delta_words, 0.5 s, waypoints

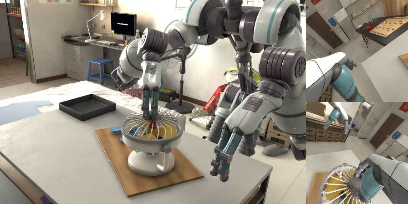R 7 372 885, 0 100 -1, -20 -1 -98, 32, tips 21 31 153, 34 84 154, 8 82 154. L 212 367 584, 0 100 0, 72 0 70, 119, tips 21 14 152, 34 -130 154, 9 -130 154. Camera 586, 1 36 93, 100 -3 0

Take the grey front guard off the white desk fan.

R up 17 tipaway 0 close 15t504537487i498481494m499480492 L right 0t500500500i500500500m500500500
